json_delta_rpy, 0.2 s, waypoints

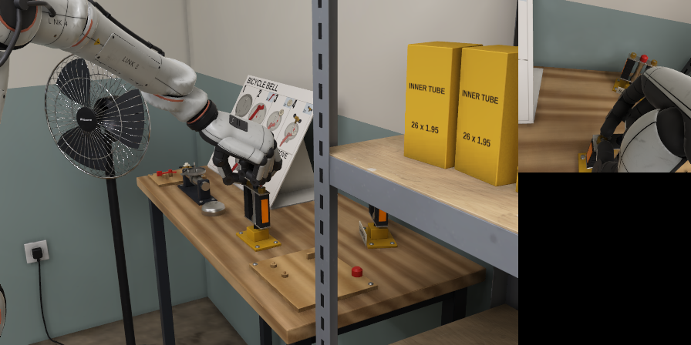R 735 120 119, 28 22 -94, 63 -77 1, 0, tips 21 51 154, 26 79 157, 9 64 89, -14 61 79, -31 59 72. Camera -137 -647 506, 73 62 -30, 64 -77 -4

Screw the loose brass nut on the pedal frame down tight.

{"arm": {"position": {"x": 0.9, "y": 0.6, "z": -1.9}, "rotation": {"roll": -0.3, "pitch": 0.2, "yaw": -9.3}, "thumb": {"thumb_x": 7.2, "thumb_y": 20.8, "thumb_z": -10.9}, "index": {"index_x": 4.0, "index_y": -19.0, "index_z": -11.7}, "middle": {"middle_x": 0.0, "middle_y": 0.0, "middle_z": -0.1}, "ring": {"ring_x": -0.5, "ring_y": -0.1, "ring_z": -0.1}, "little": {"little_x": 0.6, "little_y": -0.1, "little_z": 0.1}}}
